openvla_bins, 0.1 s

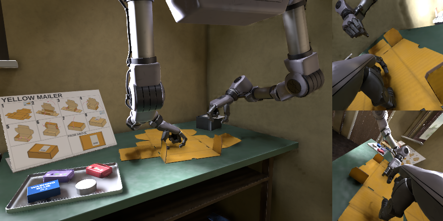R 235 57 1017, -17 98 12, -95 -12 -30, 26, tips 15 18 109, 23 75 110, 5 44 74, -11 40 66, -27 38 59. L 36 172 979, 13 97 19, -95 17 -25, 25, tips 16 -19 108, 23 -75 109, 5 -44 74, -11 -40 66, -27 -38 59. Base. Camera 1109, -3 -99 -17

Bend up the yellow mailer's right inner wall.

143 136 134 126 127 131 69 128 128 128 128 128 128 128 128 128 128 128 128 128 128 128 128 128 128 128 128 128 71 128 128 128 128 128 128 128 128 128 128 128 128 128 128 128 128 128 128
